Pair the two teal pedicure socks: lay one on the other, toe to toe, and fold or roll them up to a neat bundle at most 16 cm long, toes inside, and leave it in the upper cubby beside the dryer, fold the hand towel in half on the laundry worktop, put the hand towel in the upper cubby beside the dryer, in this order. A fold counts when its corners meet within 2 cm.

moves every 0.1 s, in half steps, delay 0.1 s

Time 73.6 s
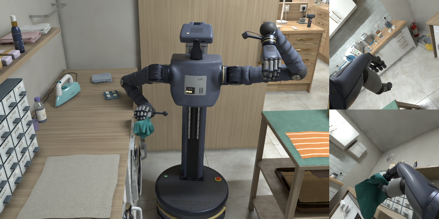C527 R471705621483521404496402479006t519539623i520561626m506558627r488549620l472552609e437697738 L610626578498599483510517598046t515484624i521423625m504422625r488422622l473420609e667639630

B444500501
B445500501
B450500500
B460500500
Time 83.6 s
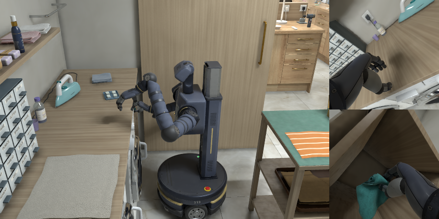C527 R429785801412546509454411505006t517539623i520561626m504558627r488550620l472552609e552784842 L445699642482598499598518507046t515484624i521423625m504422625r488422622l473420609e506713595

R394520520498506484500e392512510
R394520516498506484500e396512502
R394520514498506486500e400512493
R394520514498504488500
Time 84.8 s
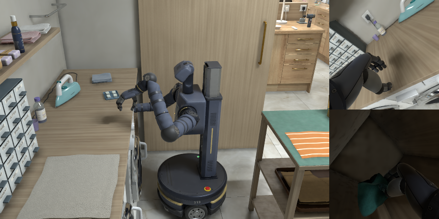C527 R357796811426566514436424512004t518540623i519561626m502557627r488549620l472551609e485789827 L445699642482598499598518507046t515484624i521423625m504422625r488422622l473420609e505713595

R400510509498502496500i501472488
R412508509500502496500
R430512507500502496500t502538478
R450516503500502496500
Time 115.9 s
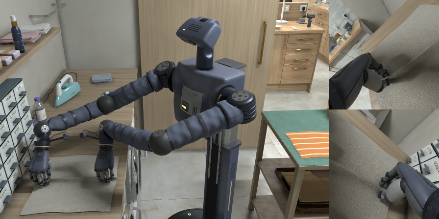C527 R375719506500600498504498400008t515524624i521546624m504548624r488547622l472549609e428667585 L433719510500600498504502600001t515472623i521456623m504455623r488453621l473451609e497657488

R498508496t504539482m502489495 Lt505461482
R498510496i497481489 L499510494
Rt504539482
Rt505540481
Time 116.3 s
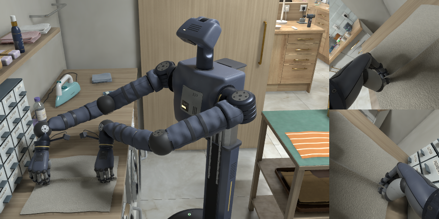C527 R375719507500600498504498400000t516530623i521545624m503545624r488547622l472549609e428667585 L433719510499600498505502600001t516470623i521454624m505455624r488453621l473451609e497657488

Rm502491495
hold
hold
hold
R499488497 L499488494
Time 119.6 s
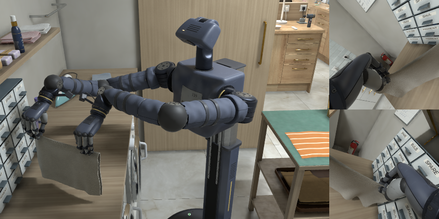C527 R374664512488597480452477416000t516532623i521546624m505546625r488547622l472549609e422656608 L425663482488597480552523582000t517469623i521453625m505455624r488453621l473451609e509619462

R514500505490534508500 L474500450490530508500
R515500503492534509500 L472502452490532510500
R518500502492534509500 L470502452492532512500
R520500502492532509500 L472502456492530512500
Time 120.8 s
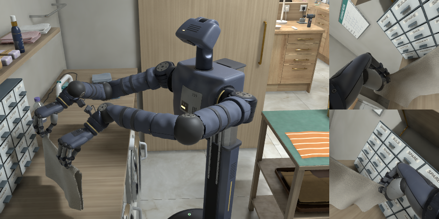C527 R379663513470593477427462443000t515532623i521546624m505546625r488547622l472549609e424661611 L415663467470593477573538557000t517468623i521453625m505455624r488453621l473451609e518622452

R501502498
hold
R502500501
hold
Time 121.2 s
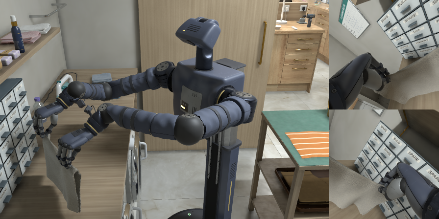C527 R379663512470593477427462443000t515532623i521546624m505546625r488547622l472549609e424661611 L415663467470593477573538557000t517468623i521453625m505455624r488453621l473451609e518623452

hold
hold
B500500496
B499500487
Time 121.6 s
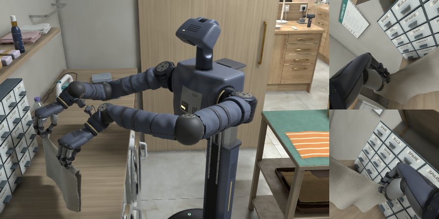C527 R379663513470593477427462443000t515532623i521546624m505546625r488547622l472549609e424661611 L415663467470593477573538557000t517468623i521453625m505455624r488453621l473451609e518623452

B497500473
R499498504 L501498506 B496500459
R499498509 B495500448
L499498506 B494500439
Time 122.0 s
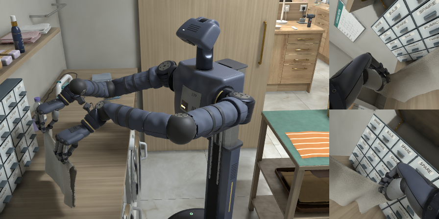C527 R376663525469593479423462448000t515532623i521546624m505546625r488547622l472549609e428661621 L408663477469593480577537552000t517468623i521453625m505455624r488453621l473451609e511623455

Lt503462481 B493500432
R502498501 L502498501 B493500427
L502498501 B493501426
L501498503500502500500 B493501426
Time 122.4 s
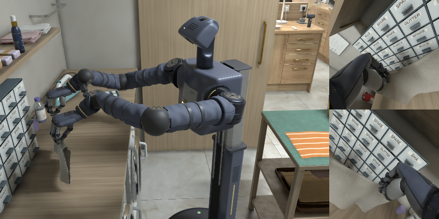C527 R373663564465593486414462465000t515532623i521546624m505546625r488547622l472549609e444661646 L395663510465593486586537535000t517468623i521453625m505455624r488453621l473451609e491623468

B493500429
B493500435
B494500442
L503498494 B495500452
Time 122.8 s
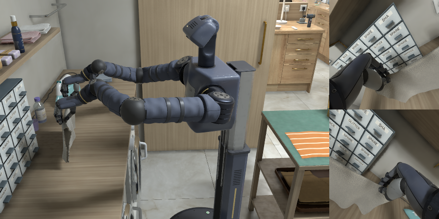C527 R379663604463593493409462484000t515532623i521546624m505546625r488547622l472549609e466661669 L389663547463593494592537515000t518468623i521453625m505455624r488453621l473451609e473623484

B497500464
R500500496 B498500477
R498500494 L498500494 B499500490
R498500494 L500500492500498500500
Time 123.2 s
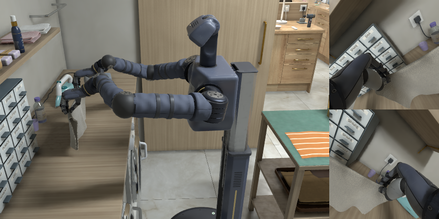C527 R386663625462593498408462495000t514532623i521546624m505546625r488547622l472549609e480661679 L389663567463593498593537504000t518468623i522452625m505455624r488453621l473451609e465623495

L500500494
hold
hold
hold
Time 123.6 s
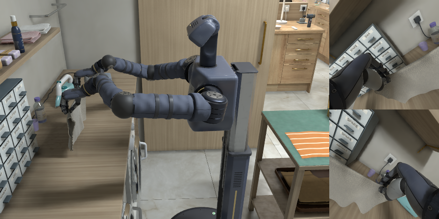C527 R386663624462593498408462495000t514532623i521546624m505546625r488547622l472549609e479661679 L388663566463593498593538505000t518468623i522452625m505455624r488453621l473451609e465623495

hold
hold
hold
hold
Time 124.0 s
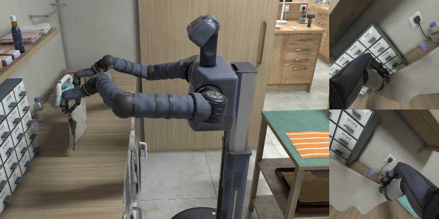C527 R386663624462593498408462495000t514532623i521546624m505546625r488547622l472549609e479661679 L388663566463593498593537505000t518468623i522452625m505455624r488453621l473451609e465623495

hold
hold
hold
hold
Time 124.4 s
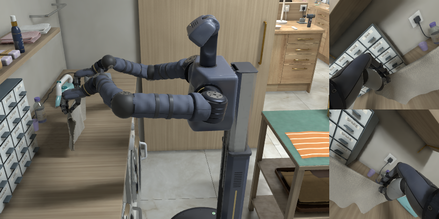C527 R386663624462593498408462495000t514532623i521546624m505546625r488547622l472549609e479661679 L388663566463593498593537505000t518468623i522452625m505455624r488453621l473451609e465623495

hold
hold
hold
hold
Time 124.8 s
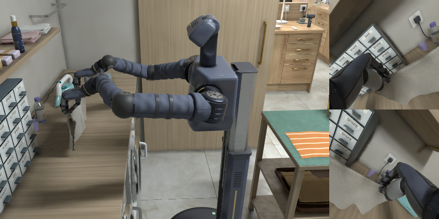C527 R386663624462593498408462495000t514532623i521546624m505546625r488547622l472549609e479661679 L388663566463593498593537505000t518468623i522452625m505455624r488453621l473451609e465623495

hold
hold
hold
hold
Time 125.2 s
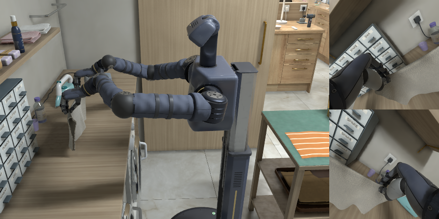C527 R386663624462593498408462495000t514532623i521546624m505546625r488547622l472549609e479661679 L388663566463593498593537505000t518468623i522452625m505455624r488453621l473451609e465623495

hold
hold
hold
hold
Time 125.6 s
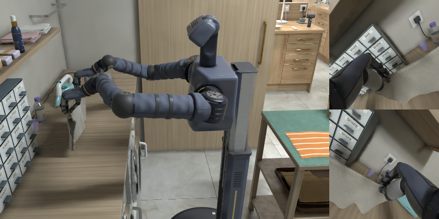C527 R386663624462593498408462495000t514532623i521546624m505546625r488547622l472549609e479661679 L388663566463593498593537505000t518468623i522452625m505455624r488453621l473451609e465623495

hold
hold
hold
R520512500500500502500 L520512500500500502500
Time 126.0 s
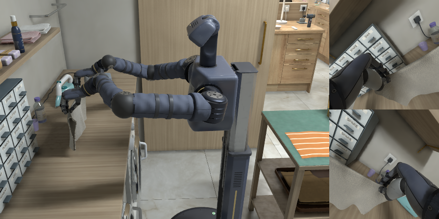C527 R386663624462593498408462495000t514532623i521546624m505546625r488547622l472549609e479661679 L388663566463593498593537505000t518468623i522452625m505455624r488453621l473451609e465623495

R540524502500500506500 L542524502500500506500
R550528502500500508500 L552530502500500508500
R552526504500502508500 L552526502500500508500
R552526504500502508500 L552526502500500508500e502508490
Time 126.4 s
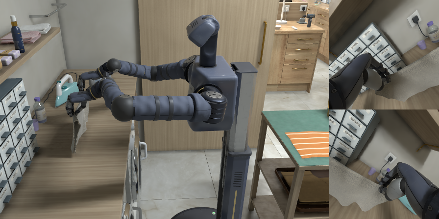C527 R394668625458591498409458495000t514532623i521546624m505546625r488547622l472549609e487665685 L397668566458591498591542505000t518468623i522452625m505455624r488453621l473451609e465626491

R554526502500500508500 L554528502498502508500e502506492
R556528502500500508500 L556526504498500508500e500510496
R556528502500500508500 L556528504500500508500e498520502
R554532504498498510500 L556532504500500512500e498520500
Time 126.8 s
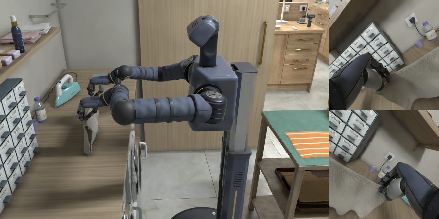C527 R404674625453588498412453496000t514532623i521546624m505547625r488547622l472549609e495667690 L407673567453588497588547504000t518468623i522452625m505455624r488453621l473451609e466627490

R554538504498500512500 L554540502498500512500
R554544504500500516500e558508523 L554544502498500514500
R552548504500500518500e560504521 L554548502500500516500
R552554502500500518500 L554552504500500518500
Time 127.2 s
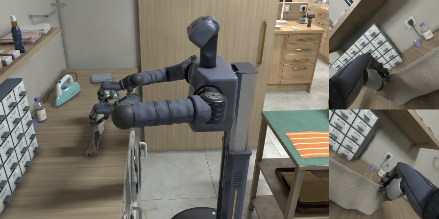C527 R416681626444583497417444496000t514533623i521546624m505547625r488547622l472549609e507670696 L419681567445583497583555504000t518468623i522452625m505455624r488453621l473451609e465633492

R552554502500500518500 L552552502498500518500
R550550502500500516500 L550552502498500518500
R548550502498500516500 L548550502498500518500e506576520
R548550502498500518500 L548550504498500516500e514592512
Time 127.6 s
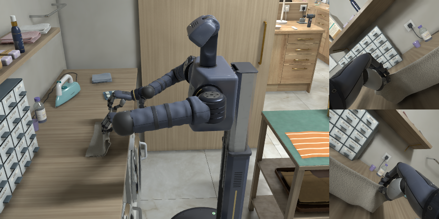C527 R427693626434575497425434496000t514533623i521546624m505547625r488547622l472549609e519672698 L430692568434575497575567504000t518468623i522452625m505455624r488453621l473451609e464644497

R548548502500500518500 L548550502500500516500e520592508
R546546502500500516500 L546548502500500516500e526590508
R544546504500500516500 L544546502498500516500e538596500
R542544502500500516500 L544544502498500516500e548598494
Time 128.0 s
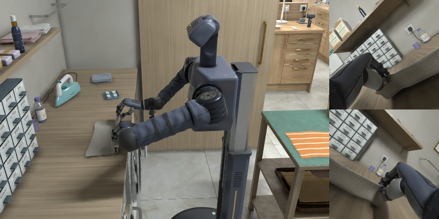C527 R437703627425566496434425497000t514533623i521546624m505547625r488547622l472549609e530676699 L440703569425566497566575503000t518468623i522452625m505455624r488453621l473451609e468663499

R542540502500500514500 L542540500500500514500e550588492
R538534502500500512500 L540536500500500512500e546572496
R536532502500500510500 L536532500500500512500e544558498
R534528502500500510500 L534528502500500512500e540548500
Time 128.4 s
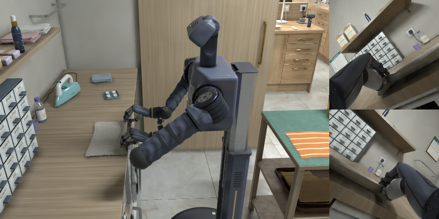C527 R447712627417556496444417497000t514533623i522546624m505547625r488547622l472549609e538679697 L450712569418557496557582503000t518468623i522452625m505455624r488453621l473451609e481685498

R532526502500500510500 L532526502500500510500e536542500
R530522502500500508500 L530522502500500508500e536540498
R528518500500500506500 L528518500500500506500e534534496
R518512500 L518512500e522520496
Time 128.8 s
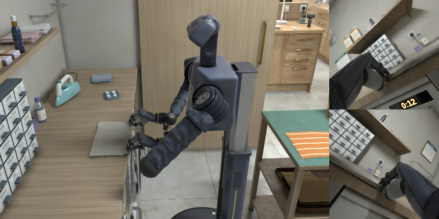C527 R453717628414551496449414497000t514533623i522546624m505547626r488547622l472549609e540680696 L456717569414551496551586503000t518468623i522452625m505455624r488453621l473451609e487692498

L506504500
hold
hold
R500504500t505536483r500501500l500501500 L500502500t502464482i496523488e506504496
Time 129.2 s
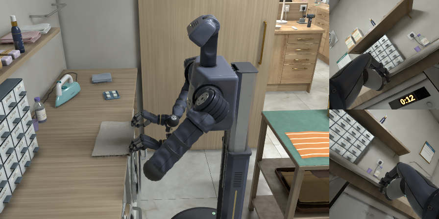C527 R455718628413550496450413497000t514533623i521546624m505547625r488547622l472549609e542681696 L458718569414550496550587503000t518468623i522452625m505455625r488453621l473451609e490695498

R502506502498500500500t504527490i498490495m500498497r499508501l498507501 L504504500t501473489i498512494m500500498r499493502l498493501e514510494
R504506502t502504499i500514502m499511499r499520502l498518502 L506506500t498496498i499490500m499481502r499482502l497481502e516512494
R504506500t501485501i500527501m499527500r499529501l500524500 L504506500t497514501i499475501m499472501r500473501l499475500e516512494
R506504500t501481502i500526500m500525501r501520500 L504506500498500500500t497518501i499477500m499475500r500482499l502480499e516512494
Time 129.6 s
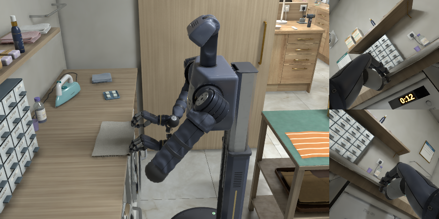C527 R456719628413550495450413498002t514535623i521551625m504552625r487556623l470557611e542681695 L459719569414550496550587503003t518466623i522449625m505448625r487445623l471442611e492697497

R506502500t500483501i500518499m500517500r501510498l500512499 L506504500i499481499r501491498e516512494
R506502500t500494500i500506499m500505499l501507499 L506502500t499506500i500492499r501495499l501495499e516512494
R508504500t500499500m500501500 L508502500t500501500i500497500e518512494
R508504500i500499500 L508504500r500497500e518510494
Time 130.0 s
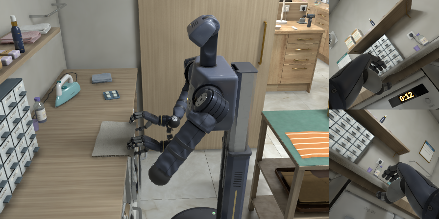C527 R457720628413550495450413498045t515517624i521577625m504576625r487576622l472578609e542681695 L460720569414550495550586502045t515483624i521423625m504423625r488425622l472422609e497700496

R508502500 L508502500i500501500e518510496
R508502500 L508502500i500501500e518512496
R508502500 L510502500e518512496
R510502500 L510502500e518512496
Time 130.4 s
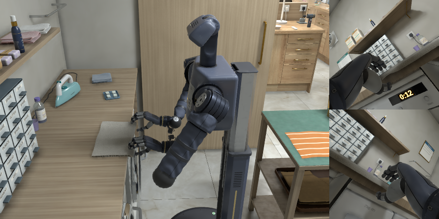C527 R458721628413550495450413498045t515517625i521576625m504577626r487576622l472579609e543681695 L461720569414550495550586502044t515483624i521424625m504423625r488423622l472421609e500702495

R512500500 L510502500e518510496
R512500500 L512502500e520510496
R510500500 L510500500e520510496
R506502500 L506500500
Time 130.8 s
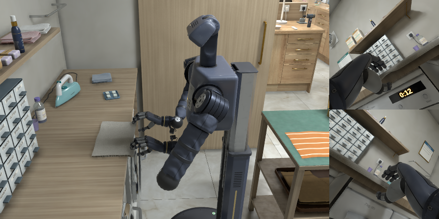C527 R461721628413550495450413498045t515517625i521576625m504577626r487576622l472579609e544680696 L464721570414550495550586502044t515483624i521424625m504423625r488423622l472421609e504704494

hold
hold
hold
hold
R500498500
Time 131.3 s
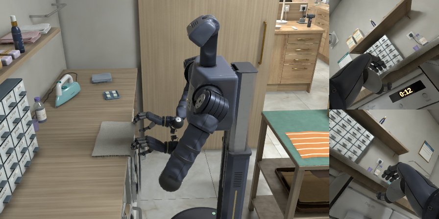C527 R462721628413550495450413498045t515517625i521576625m504577626r487576622l472579609e544680696 L464721570414550495550587502044t515483624i521424625m504423625r488423622l472421609e505705494

R500498502 L502500502
L500500504
L500500502
hold
